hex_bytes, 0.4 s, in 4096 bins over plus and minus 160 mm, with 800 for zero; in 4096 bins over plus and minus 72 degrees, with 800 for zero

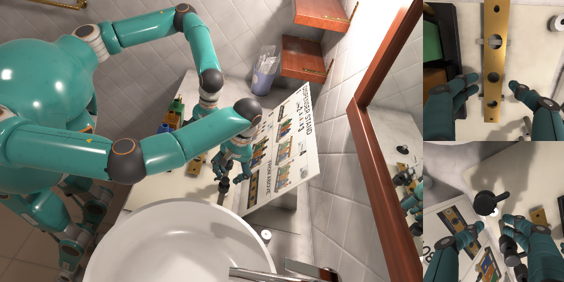R 134 667 580, -3 100 1, -85 -3 52, 31, tips 0 -25 146, 12 23 147, -12 23 147. L 57 712 777, -2 100 0, 98 2 -18, 52, tips 0 35 145, 12 -34 147, -12 -34 146. Base. Camera 773, 8 68 73, 99 -12 0

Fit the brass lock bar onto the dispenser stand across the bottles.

800800800800800800C1580080080080080080080080080080580096C8007FF7F1C8580076680180089E7FF8008A27F7800800800
